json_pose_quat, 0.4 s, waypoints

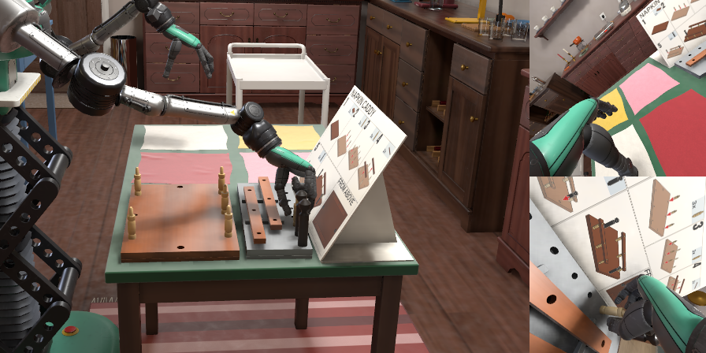R 640 -297 819, 0 -50 -87, 100 -1 0, 14, tips 15 26 124, 16 68 125, 6 44 74, -10 40 66, -21 39 60. L 417 263 991, 1 0 -100, -100 0 -1, 96, tips 15 12 123, 21 -106 124, 4 -106 125, -13 -107 122, -28 -104 102. Base. Camera 385 -1682 1406, 12 93 -34, 99 -12 3
{"right": {"position": [0.640, -0.297, 0.819], "rotation": [0.184, 0.685, 0.681, -0.183], "gripper": 0.014, "thumb": [0.015, 0.026, 0.124], "index": [0.016, 0.068, 0.125], "middle": [0.006, 0.044, 0.074], "ring": [-0.010, 0.040, 0.066], "little": [-0.021, 0.039, 0.060]}, "left": {"position": [0.417, 0.263, 0.991], "rotation": [0.000, -0.707, 0.707, -0.004], "gripper": 0.096, "thumb": [0.015, 0.012, 0.123], "index": [0.021, -0.106, 0.124], "middle": [0.004, -0.106, 0.125], "ring": [-0.013, -0.107, 0.122], "little": [-0.028, -0.104, 0.102]}, "base": [0.000, 0.000, 0.000]}

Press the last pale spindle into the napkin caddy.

{"right": {"position": [0.640, -0.297, 0.820], "gripper": 0.005, "thumb": [0.015, 0.033, 0.124], "index": [0.016, 0.061, 0.125], "middle": [0.006, 0.044, 0.075], "little": [-0.021, 0.039, 0.059]}, "left": {"position": [0.417, 0.262, 0.991]}}
